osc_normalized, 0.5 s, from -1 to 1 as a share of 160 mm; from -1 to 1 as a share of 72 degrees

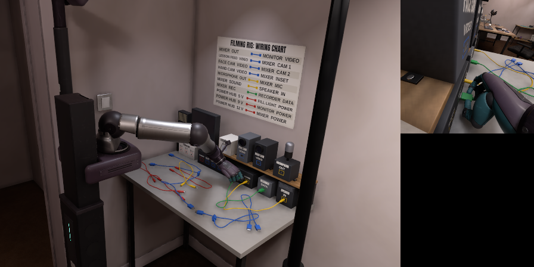R 673 -198 25, 47 -7 -88, -9 -100 3, 3, tips 14 34 106, 18 61 109, 6 44 63, -10 42 57, -20 38 54. Base. Camera -593 -1186 858, 66 67 -34, 73 -69 5

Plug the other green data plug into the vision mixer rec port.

[-0.012, -0.009, -0.003, 0.001, 0.000, -0.005, 1.00, 0.000, 0.000, 0.000, 0.000, 0.000, 0.000, 0.000, 0.000, 0.000, 0.000, 0.000, 0.000, 0.000, 0.000, 0.000, 0.000, 0.000, 0.000]
